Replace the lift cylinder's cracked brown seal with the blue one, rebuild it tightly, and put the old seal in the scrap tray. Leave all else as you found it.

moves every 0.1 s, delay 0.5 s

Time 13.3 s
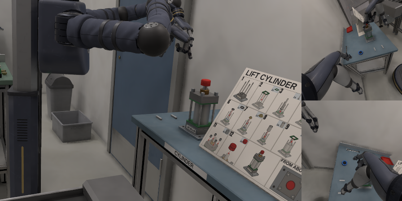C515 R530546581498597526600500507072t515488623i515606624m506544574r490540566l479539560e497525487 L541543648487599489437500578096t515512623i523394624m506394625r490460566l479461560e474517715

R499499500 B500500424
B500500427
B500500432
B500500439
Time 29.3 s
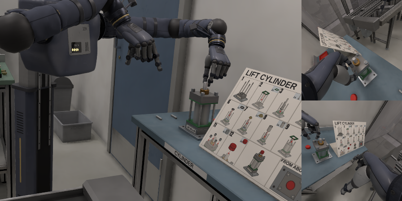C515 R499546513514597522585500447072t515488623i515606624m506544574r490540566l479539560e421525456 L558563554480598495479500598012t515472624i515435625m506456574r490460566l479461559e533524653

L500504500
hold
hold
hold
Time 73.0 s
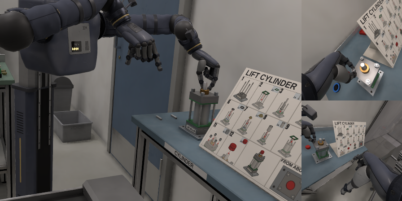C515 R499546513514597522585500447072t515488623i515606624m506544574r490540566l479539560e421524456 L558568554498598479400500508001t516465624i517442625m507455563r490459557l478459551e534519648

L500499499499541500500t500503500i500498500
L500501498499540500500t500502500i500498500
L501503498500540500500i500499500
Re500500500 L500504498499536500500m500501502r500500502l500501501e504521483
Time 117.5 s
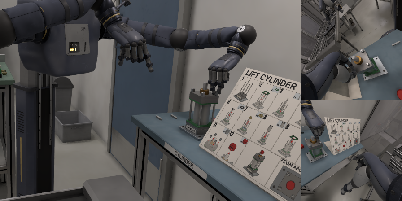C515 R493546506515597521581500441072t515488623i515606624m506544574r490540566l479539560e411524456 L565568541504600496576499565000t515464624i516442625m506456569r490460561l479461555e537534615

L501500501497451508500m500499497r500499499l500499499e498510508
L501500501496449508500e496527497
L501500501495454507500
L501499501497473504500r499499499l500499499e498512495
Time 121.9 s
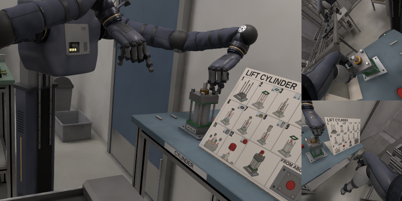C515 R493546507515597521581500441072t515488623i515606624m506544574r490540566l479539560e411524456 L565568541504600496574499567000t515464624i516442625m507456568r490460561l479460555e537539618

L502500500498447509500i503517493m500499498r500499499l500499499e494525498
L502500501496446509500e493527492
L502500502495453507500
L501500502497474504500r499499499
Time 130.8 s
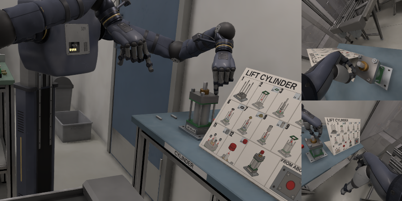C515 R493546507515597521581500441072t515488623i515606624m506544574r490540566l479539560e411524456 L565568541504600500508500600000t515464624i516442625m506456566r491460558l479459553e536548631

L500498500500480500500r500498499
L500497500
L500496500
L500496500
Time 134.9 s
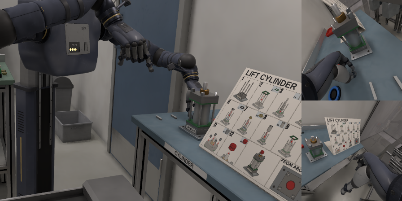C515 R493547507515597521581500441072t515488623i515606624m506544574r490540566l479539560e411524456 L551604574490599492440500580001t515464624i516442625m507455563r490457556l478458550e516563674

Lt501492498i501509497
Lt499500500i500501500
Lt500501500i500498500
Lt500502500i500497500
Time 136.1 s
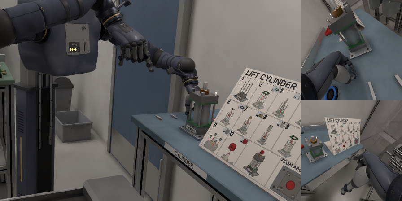C515 R493547507515597521581500441072t515488623i515606624m506544574r490540566l479539560e411524456 L551606574490599492439500580010t515470624i516435626m507455564r490457557l478458551e516564674

L500490500m500500502r500500502l500500502
L500489500
L500491500r500501501
L499495500r500501501
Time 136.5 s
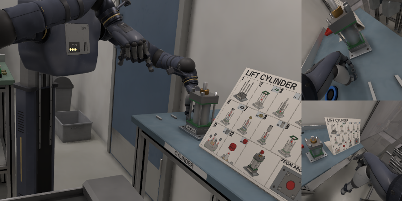C515 R493546507515597521581500441072t515488623i515606624m506544574r490540566l479539560e411524456 L551606574490599492439500580011t515471624i515434626m507456571r490459563l479461557e516563674

L499498500
L500499500
hold
hold
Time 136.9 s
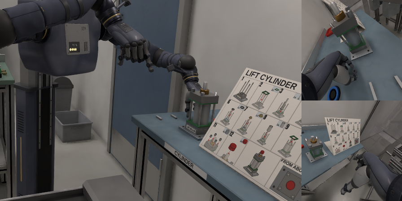C515 R493546507515597521581500441072t515488623i515606624m506544574r490540566l479539560e411524456 L552603574490599492439500580011t515472624i515434626m507456573r490459565l479461559e517562674

L500486500m499500501
L500471500
L500457500
L500450500500502500500
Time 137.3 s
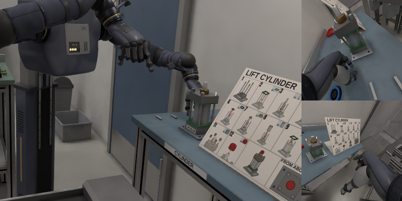C515 R493546507515597521581500441072t515488623i515606624m506544574r490540566l479539560e411524456 L551601574490599492439500580011t515472624i515434626m507456573r490460566l479461560e517562674

L499449497501508498500
L497454492501515496500
L495467487501525494500
L495480483501534492500
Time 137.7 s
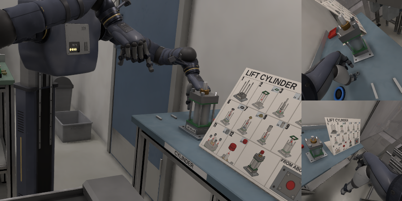C515 R493547507515597521581500441072t515488623i515606624m506544574r490540566l479539560e411524456 L551593574490599492439500580011t515472624i515434626m506456574r490460566l479461560e518560674

L495488482501537491500
L494492482500537491500
L494492483499538491500
L494492483498538491500
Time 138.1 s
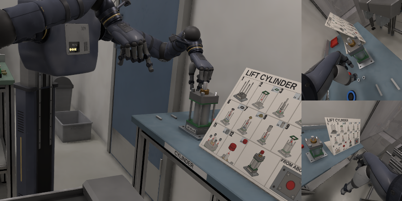C515 R493546507515597521581500441072t515488623i515606624m506544574r490540566l479539560e411524456 L550571571495600495459502591011t515472624i515434626m506456574r490460566l479461560e525554667

L494493483497537492500
L495493484496537493500
L496493484494538493500
L496493484493538493500
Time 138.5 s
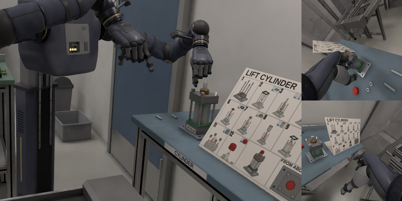C515 R493547507515597521581500441072t515488623i515606624m506544574r490540566l479539560e411524456 L549567564506600496515503599011t515472624i515434626m506456574r490460566l479461560e530554656

L496493485493537493500
L496493485493536494500
L496498487494530495500
L497503490496522496500e502491484
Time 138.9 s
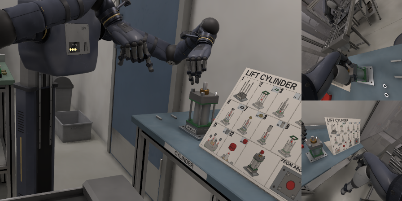C515 R493546507515597521581500441072t515488623i515606624m506544574r490540566l479539560e411524456 L547564557512598487561503580011t515472624i515434626m506456574r490460566l479461560e532554646

L499506496498512498500e503491496
L500506500e502495503
L500505501e500500504
Le500500501
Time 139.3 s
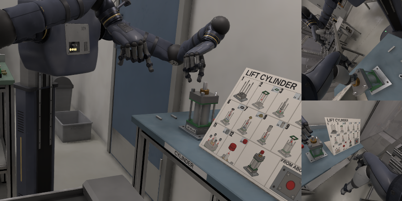C515 R493547506515597521581500441072t515488623i515606624m506544574r490540566l479539560e411524456 L545561549509595469595501531011t515472624i515434626m506456574r490460566l479461560e535551629

hold
hold
hold
L501504500
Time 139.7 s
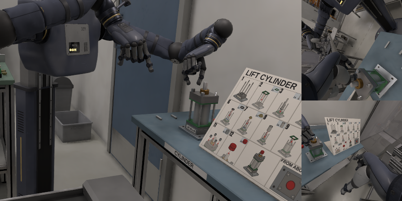C515 R493546507515597521581500441072t515488623i515606624m506544574r490540566l479539560e411524456 L545563548507594466598500521011t515472624i515434626m506456574r490460566l479461560e536549628

L501508500
L500510500
L500509500
L500507500
L500504500
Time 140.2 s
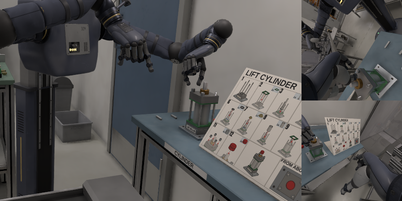C515 R493546507515597521581500441072t515488623i515606624m506544574r490540566l479539560e411524456 L545564548507594466598500521011t515472624i515434626m506456574r490460566l479461560e535549629

L500502500
hold
hold
hold
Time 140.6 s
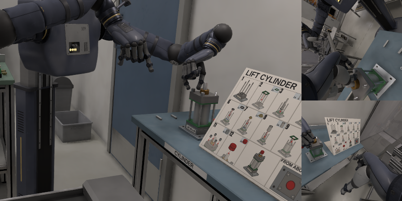C515 R493547507515597521581500441072t515488623i515606624m506544574r490540566l479539560e411524456 L545568547507594466598500521011t515472624i515434626m506456574r490460566l479461560e535551629

Lt500496500i500506500
hold
Lt500496500i501506499
Lt500497500i501507499
Lt500497500i500501500
Lt500496500
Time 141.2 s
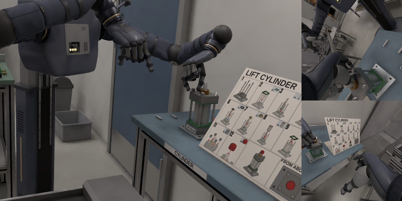C515 R493547507515597521581500441072t515488623i515606624m506544574r490540566l479539560e411524456 L545569547507594466598500521011t515472624i515434626m506456574r490460566l479461560e535551629

Lt500497499i500505498
Lt501491497i502512496m501500497r500500498l500500498
Lt501490496i502514495r500500497l501500497
Lm500500497
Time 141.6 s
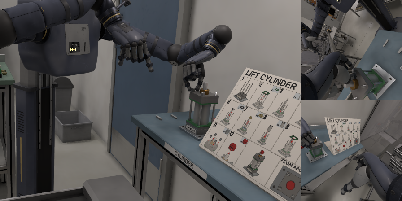C515 R493546507515597521581500441072t515488623i515606624m506544574r490540566l479539560e411524456 L545568547507594466598500521004t515467624i516441626m506456574r490460566l479461560e535551629

L500500501500490500500t501489497m500500497r500500497l501499497
L499500501500471500500i502512496m500500497r500500497
L498500500500456500500t501491498i502510497m500500497l500500498
L498500500500449500500t501490497i502512496m500500497r500500497l500500498
L499500499500446500500t502488496i503515495m500500497l500500498
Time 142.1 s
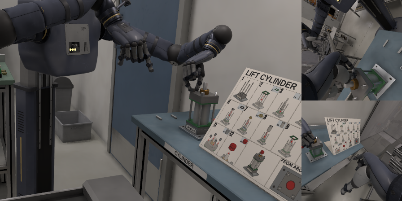C515 R493547506515597521581500441072t515488623i515606624m506544574r490540566l479539560e411524456 L545569547507594466598500521002t515466624i516442625m507456572r490460564l479461558e535551629

L499500498500446500500t502486495i503518493m500500497r500499497l500499498e497503515
L499500498499447500500m500500497l500499498
L500501498499446499500m500500497
L501501498500444499500r499499499l500499499
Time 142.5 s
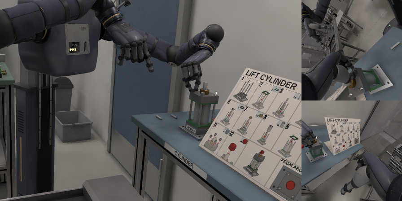C515 R493546507515597521581500441072t515488623i515606624m506544574r490540566l479539560e411524456 L545569547522594474577500564002t515465624i516441626m506456569r490460561l479460555e533555642

L502500498500443500500m500499498r499499499l500499499
L502500498500447500500
L502500500500468499500
L501500501500489499500r500498499
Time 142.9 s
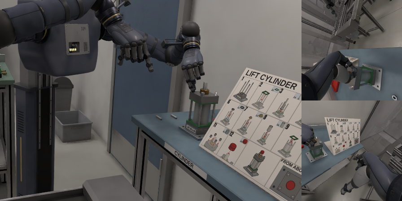C515 R493547506515597521581500441072t515488623i515606624m506544574r490540566l479539560e411524456 L545568547533594494518500598001t515464624i517441626m507456565r491459558l479460552e532555645

Lt501488496i502515494
Lt501487496i502516494
Lt500486495i502517493
hold
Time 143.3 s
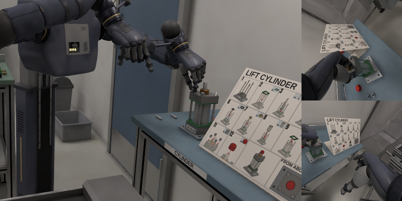C515 R493547506515597521581500441072t515488623i515606624m506544574r490540566l479539560e411524456 L545568547527594520441500580001t516464624i517441625m507455563r490458557l478458551e533556629

hold
L500500502501502500500t500487496i503516494
L500499502501512500500t500494498i501508497
L500498503500524500500t500501500i500501500
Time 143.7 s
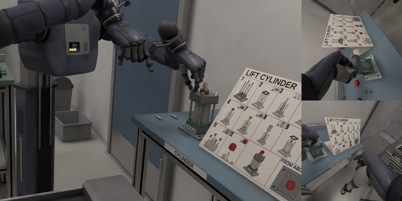C515 R493547506515597521581500441072t515488623i515606624m506544574r490540566l479539560e411524456 L545568547525594522433501574002t517465624i516442625m507454562r490457556l478458551e533556626

L499497504500537500500t500502500i500498500
L499496504500547500500t499503500i500498500
L499496503499551500500t499503500i500498499
L499498502499551500500
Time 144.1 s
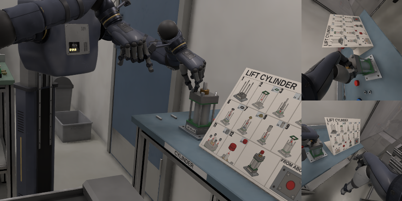C515 R493547506515597521581500441072t515488623i515606624m506544574r490540566l479539560e411524456 L545568547525594522433500575001t517464624i516442625m507455562r490457556l478458551e533556626

L500499502499551501500
L501499502499551501500i500501500
L502499502498551501500i500501500
L502501502499551501500
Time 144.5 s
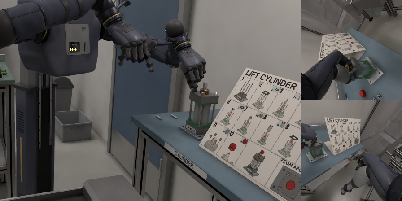C515 R493547507515597521581500441072t515488623i515606624m506544574r490540566l479539560e411524456 L545568548533594509477499597005t517466624i516438626m507454562r490457556l478458551e533555639

L502502501499551500500
L502503500499547500500i500502500
L501501499500529500500i499500500m500500501r500501501l500500501
L500500500500510500500i500499500m500501505r500502503l500502504
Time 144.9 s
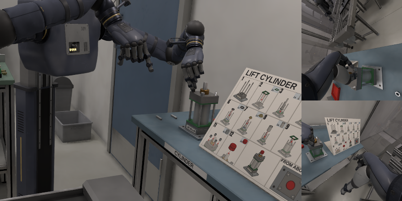C515 R493546507515597521581500441072t515488623i515606624m506544574r490540566l479539560e411524456 L545567548528594481558499581008t516468624i515437625m507455562r490457556l478458551e533554643

Lt499501501i500499500m500503506r500504505l500501503
Lm500501505r500502506l501502505
Lt499498500i500504500m500500508r500501507l501501506
L500500499t499495500i500505500
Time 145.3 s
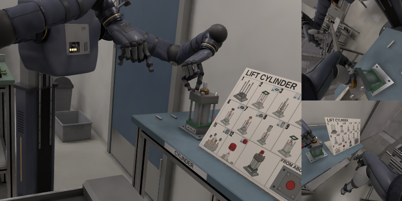C515 R493547506515597521581500441072t515488623i515606624m506544574r490540566l479539560e411524456 L545569548508594466597500524007t516468624i515438625m507455562r490457556l478458551e535551630

Lt499495500i500505500
Lt500496500i501505500
Lt500498499i500503499
Lt501491497i502509497m500500498r500500499l500500498
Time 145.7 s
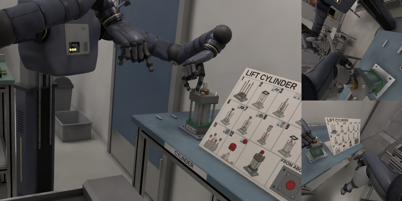C515 R493546507515597521581500441072t515488623i515606624m506544574r490540566l479539560e411524456 L545568548507594466598500521008t516469625i515436625m507457568r490460562l478460556e535551630

Lt502485494i503515494m500500497r500500497
Lt502483494i503517494l501500497
L500500500500497500500m500500497r500500497
L499500500500481500500m500500497r500500497l501499497
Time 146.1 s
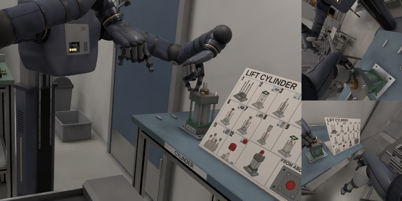C515 R493546507515597521581500441072t515488623i515606624m506544574r490540566l479539560e411524456 L545568548507594466598500521003t515466625i516440626m507456574r490460566l479461560e535551630

L498500500500463500500m500500497
L498500499500451500500m500500497r500500497l500500498
L499500498500447500500m500500497r500499497l500500498
L499500498500446500500e496505520
